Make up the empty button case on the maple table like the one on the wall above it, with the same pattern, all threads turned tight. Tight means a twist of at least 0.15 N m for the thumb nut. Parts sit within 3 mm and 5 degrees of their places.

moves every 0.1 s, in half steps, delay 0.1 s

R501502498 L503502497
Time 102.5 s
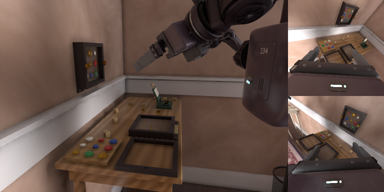C514 R547510491414536463451469582110e662535493 L506508361447546571570475567110e570528265

B500496499
B500484496
B500470493
R505506512 B500458491
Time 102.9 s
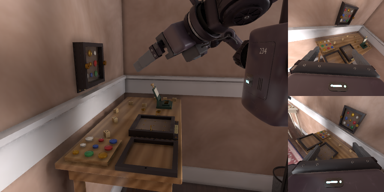C514 R548510494414536464452468582110e663535496 L506508364448546572570475566110e570527268

B501450489
B501448488
B500453489
B500463492
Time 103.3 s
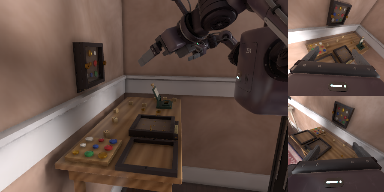C514 R555511521413536466455469584110e669535515 L508507392450546573573476564110e568527290

B500476495
hold
hold
hold
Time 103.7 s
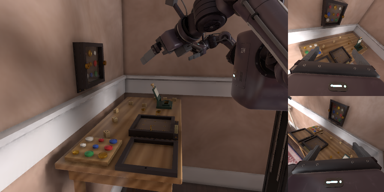C514 R558511530413536467456469584110e673535525 L510507402451546574573476564110e568528302

hold
hold
hold
hold
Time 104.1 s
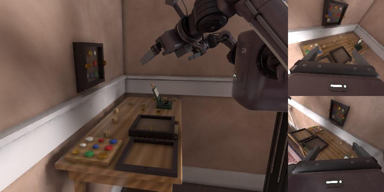C514 R558510529413536467456469584110e673535524 L510508401451546574573475563110e568527301

hold
hold
hold
L492522509494500498460e498460493
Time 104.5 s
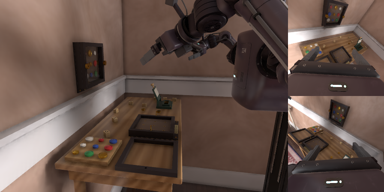C514 R558510529413536467456469584110e673535525 L510508401451546574573475563110e568527302

L479542519487498494460e485446495
L468558522482496493460e454468516
L464570527478496492500e424492540
L463580534475498492460e415498551
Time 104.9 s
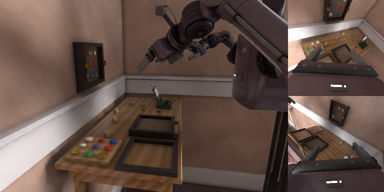C514 R558510529412536467456469584110e673534525 L504517406453556568571479567092e564521302

L459588539472498492460e418488556
L459594539471496491471e425480557
L462596536472496489500e436472553
L463600534475496489500e443474554
